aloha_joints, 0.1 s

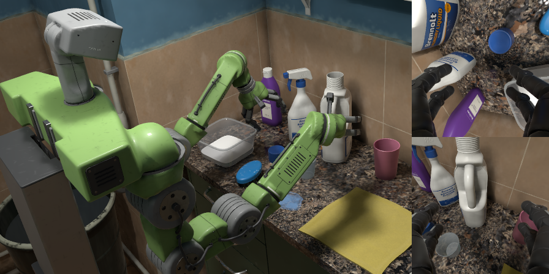R joints -1 1 77 42 55 -77 80, 725 -59 1114, 73 51 -45, 57 -82 0, 118, tips 19 -67 147, 18 67 146, -18 67 146, -18 -67 147. L joints 0 19 59 54 47 -131 29, 678 194 1068, 46 0 -89, -84 32 -44, 82, tips 18 49 146, 18 -49 147, -18 -49 147, -18 49 146. Torso joints 691. Camera -253 -1023 1902, 43 75 -50, 82 -56 -14
[-0.007, 0.328, 1.029, 0.939, 0.825, -2.281, 0.508, 0.65, 0.018, 0.049, 0.146, 0.018, -0.049, 0.147, -0.018, -0.049, 0.147, -0.018, 0.049, 0.146, -0.022, 0.022, 1.337, 0.735, 0.954, -1.345, 1.391, 0.93, 0.019, -0.067, 0.147, 0.018, 0.067, 0.146, -0.018, 0.067, 0.146, -0.018, -0.067, 0.147, 0.691]

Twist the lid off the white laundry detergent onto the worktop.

done
